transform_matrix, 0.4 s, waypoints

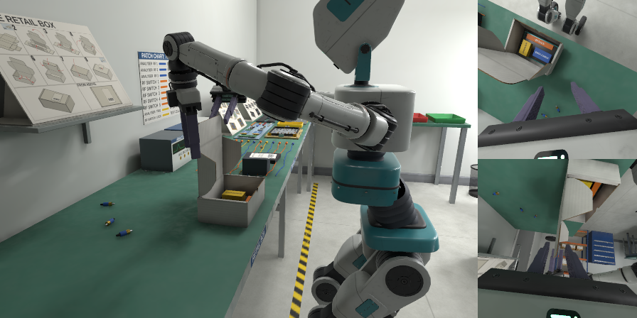R 520 35 287, 0 85 -53, -100 0 0, 40. L 497 314 252, 0 -18 -98, -58 80 -15, 70. Base. Camera 134 1122 461, 27 -93 -26, -96 -28 -1
right matrix: 0.002 -1.000 -0.002 0.520 -0.533 -0.003 0.846 0.035 -0.846 0.000 -0.533 0.287; gripper: 0.040
left matrix: -0.817 -0.577 0.001 0.497 -0.568 0.804 -0.177 0.314 0.102 -0.145 -0.984 0.252; gripper: 0.070
base: 0.000 0.000 0.000

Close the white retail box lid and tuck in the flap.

right matrix: 0.002 -1.000 0.003 0.520 -0.534 0.002 0.845 0.081 -0.845 -0.003 -0.534 0.288
left matrix: -0.817 -0.576 0.001 0.497 -0.567 0.804 -0.178 0.314 0.102 -0.145 -0.984 0.252
